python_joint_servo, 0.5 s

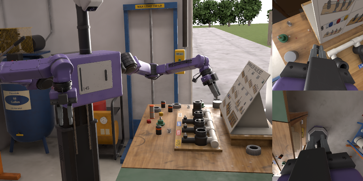R joints 144 78 48 126 -37 -115 113, 389 -310 187, 0 0 -100, -50 -86 0, 23. L joints 133 119 62 102 -78 -88 17, 406 631 111, 50 6 -86, 10 -100 -1, 10. Torso joints 753. Base. Camera 1395 -799 553, -75 62 -23, 65 76 -4
right.servo_j([2.521, 1.362, 0.838, 2.208, -0.651, -2.002, 1.977])
right.gripper.move(0.023)
left.servo_j([2.316, 2.084, 1.075, 1.782, -1.357, -1.529, 0.290])
left.gripper.move(0.010)
torso.move(0.753)
base.move(0.000, 0.000, 0.000)

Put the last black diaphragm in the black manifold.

left.servo_j([2.247, 1.877, 1.022, 2.051, -1.451, -1.511, 0.834])
left.gripper.move(0.000)
